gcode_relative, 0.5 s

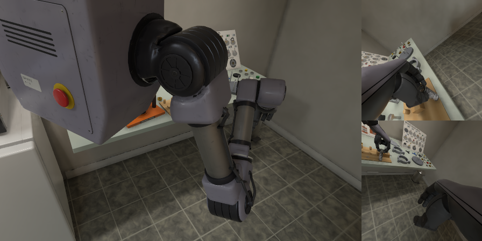R 445 -313 993, 0 3 -100, 100 8 1, 31, tips 15 24 124, 22 69 125, 5 70 126, -11 40 66, -27 38 59. L 692 65 873, 0 0 -100, -86 51 0, 15, tips 15 -30 124, 22 -61 125, 5 -60 125, -11 -40 65, -27 -38 59. Base. Camera -289 -374 1479, 73 36 -58, 48 -87 6

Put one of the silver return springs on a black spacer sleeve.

T1 G91 G1 X0.0 Y0.0 Z0.0 A0.0 B0.0 C0.0 S30.9
T2 G91 G1 X-0.1 Y1.1 Z30.3 A0.0 B0.0 C0.0 S0.4
T2 M100 (thumb) 0.9 -1.2 -0.2
T2 M100 (index) -0.9 2.8 -0.4
T2 M100 (middle) 0.0 1.1 -0.9
T2 M100 (ring) -0.1 0.0 -3.5
T2 M100 (little) -0.1 0.0 -2.9
